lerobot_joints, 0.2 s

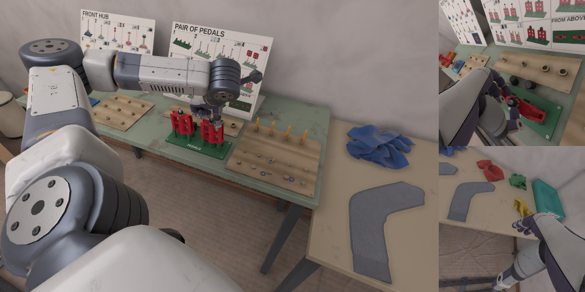R joints 64 100 -43 120 -90 72 -156, 426 -440 254, 0 0 -100, 100 0 0, 96, tips 15 -12 123, 21 106 124, 4 106 125, -13 107 122, -28 104 102. L joints 108 80 -114 122 57 -101 118, 437 458 107, 2 -1 -100, -22 -97 0, 13, tips 18 -27 107, 17 -67 108, 6 -43 74, -10 -40 66, -21 -39 59. Torso joints 677. Base. Head 47 46. Camera 105 59 534, 47 51 -72, 74 -68 0
{"right_j1.pos": 63.8, "right_j2.pos": 100.4, "right_j3.pos": -42.8, "right_j4.pos": 120.3, "right_j5.pos": -89.7, "right_j6.pos": 72.0, "right_j7.pos": -155.8, "right_grip.pos": 100, "right_thumb_x.pos": 15.0, "right_thumb_y.pos": -12.0, "right_thumb_z.pos": 123.1, "right_index_x.pos": 21.1, "right_index_y.pos": 105.6, "right_index_z.pos": 124.2, "right_middle_x.pos": 4.0, "right_middle_y.pos": 106.3, "right_middle_z.pos": 125.3, "right_ring_x.pos": -12.5, "right_ring_y.pos": 106.7, "right_ring_z.pos": 121.6, "right_little_x.pos": -28.1, "right_little_y.pos": 104.4, "right_little_z.pos": 102.2, "left_j1.pos": 108.4, "left_j2.pos": 80.2, "left_j3.pos": -113.8, "left_j4.pos": 122.4, "left_j5.pos": 56.8, "left_j6.pos": -100.7, "left_j7.pos": 117.7, "left_grip.pos": 14, "left_thumb_x.pos": 17.6, "left_thumb_y.pos": -27.0, "left_thumb_z.pos": 106.6, "left_index_x.pos": 17.3, "left_index_y.pos": -67.1, "left_index_z.pos": 107.6, "left_middle_x.pos": 6.3, "left_middle_y.pos": -43.2, "left_middle_z.pos": 74.1, "left_ring_x.pos": -9.6, "left_ring_y.pos": -40.2, "left_ring_z.pos": 66.3, "left_little_x.pos": -21.4, "left_little_y.pos": -39.2, "left_little_z.pos": 59.2, "t1.pos": 677.5, "forward.pos": 0.0, "left.pos": 0.0, "turn_left.pos": 0.0, "pan.pos": 47.4, "tilt.pos": 45.8}

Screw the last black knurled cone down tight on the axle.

{"right_j1.pos": 63.9, "right_j2.pos": 100.4, "right_j3.pos": -42.7, "right_j4.pos": 120.3, "right_j5.pos": -89.6, "right_j6.pos": 72.0, "right_j7.pos": -155.8, "right_grip.pos": 100, "right_thumb_x.pos": 14.9, "right_thumb_y.pos": -12.0, "right_thumb_z.pos": 123.1, "right_index_x.pos": 21.1, "right_index_y.pos": 105.6, "right_index_z.pos": 124.3, "right_middle_x.pos": 3.9, "right_middle_y.pos": 106.3, "right_middle_z.pos": 125.3, "right_ring_x.pos": -12.6, "right_ring_y.pos": 106.7, "right_ring_z.pos": 121.6, "right_little_x.pos": -28.2, "right_little_y.pos": 104.3, "right_little_z.pos": 102.2, "left_j1.pos": 104.2, "left_j2.pos": 71.3, "left_j3.pos": -110.5, "left_j4.pos": 112.4, "left_j5.pos": 70.0, "left_j6.pos": -112.4, "left_j7.pos": 143.0, "left_grip.pos": 14, "left_thumb_x.pos": 17.6, "left_thumb_y.pos": -26.9, "left_thumb_z.pos": 106.7, "left_index_x.pos": 17.4, "left_index_y.pos": -66.9, "left_index_z.pos": 107.5, "left_middle_x.pos": 6.3, "left_middle_y.pos": -44.0, "left_middle_z.pos": 73.5, "left_ring_x.pos": -9.6, "left_ring_y.pos": -40.2, "left_ring_z.pos": 66.5, "left_little_x.pos": -20.7, "left_little_y.pos": -39.3, "left_little_z.pos": 58.4, "t1.pos": 677.4, "forward.pos": 0.0, "left.pos": 0.0, "turn_left.pos": 0.0, "pan.pos": 47.4, "tilt.pos": 45.8}
